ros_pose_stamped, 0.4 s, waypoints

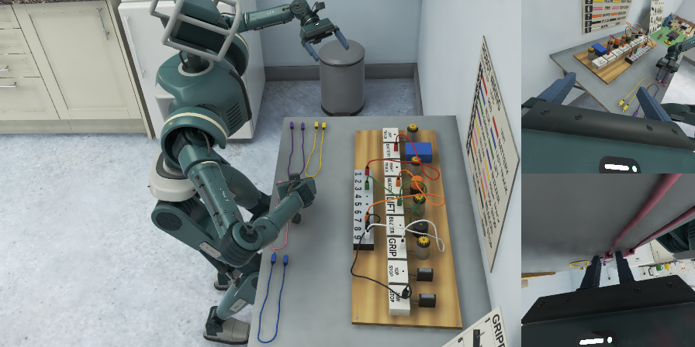R 277 -60 16, -22 79 -57, -96 -27 0, 27. L 391 377 225, 53 -76 -39, -82 -57 1, 110. Base. Camera 474 -1379 1293, -16 72 -67, 99 12 -11
right_pose: {position: {x: 0.2766, y: -0.0596, z: 0.0165}, orientation: {x: -0.706, y: 0.535, z: 0.371, w: 0.280}}
right_gripper: {position: 0.0270}
left_pose: {position: {x: 0.3910, y: 0.3767, z: 0.2246}, orientation: {x: 0.740, y: -0.384, z: 0.488, w: 0.257}}
left_gripper: {position: 0.1100}
base: {forward: 0.0000, left: 0.0000, turn_left: 0.000}

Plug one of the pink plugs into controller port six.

right_pose: {position: {x: 0.2769, y: -0.0600, z: 0.0166}, orientation: {x: -0.708, y: 0.532, z: 0.371, w: 0.278}}
right_gripper: {position: 0.0000}
left_pose: {position: {x: 0.3909, y: 0.3768, z: 0.2245}, orientation: {x: 0.739, y: -0.379, z: 0.493, w: 0.259}}
base: {forward: -0.0003, left: -0.0001, turn_left: 0.000}
